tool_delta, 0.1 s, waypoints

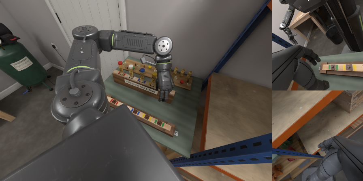R 366 489 -213, -63 48 61, 74 62 28, 81, tips 13 -10 103, 18 89 104, 3 90 105, -11 90 102, -24 88 86. L 107 392 278, 0 100 0, -18 0 98, 48, tips 13 -9 104, 20 -70 106, 5 -70 105, -8 -33 56, -18 -33 50. Base. Head 53 53. Camera 594, 0 80 61, 100 0 0

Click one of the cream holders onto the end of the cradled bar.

R500500500500499500500 L437533480500499468485t500493500i500509500m500508500r500500501l500500500 B500500500 E499500
